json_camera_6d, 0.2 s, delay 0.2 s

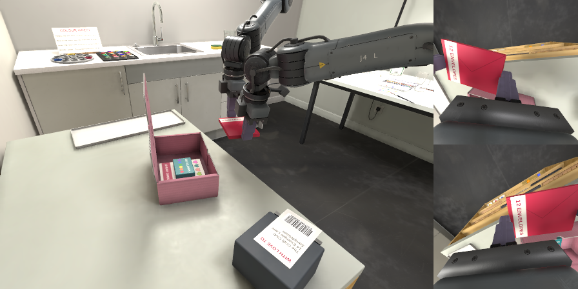R 51 -106 818, -3 86 50, 23 50 -84, 0. L 88 -27 695, -8 74 67, 23 66 -71, 0. Base. Camera 441, 4 -86 -51
{"right": {"position": [0.051, -0.106, 0.818], "rotation": [0.971, -0.091, 0.219, 0.235, 0.496, -0.836], "gripper": 0.000}, "left": {"position": [0.088, -0.027, 0.695], "rotation": [0.969, -0.099, 0.227, 0.235, 0.663, -0.711], "gripper": 0.000}, "base": [0.000, 0.000, 0.000]}

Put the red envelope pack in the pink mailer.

{"right": {"position": [-0.016, -0.081, 0.774], "rotation": [0.971, -0.090, 0.221, 0.237, 0.490, -0.839], "gripper": 0.000}, "left": {"position": [0.021, -0.004, 0.655], "rotation": [0.969, -0.098, 0.228, 0.234, 0.668, -0.707], "gripper": 0.001}, "base": [0.000, 0.000, 0.000]}
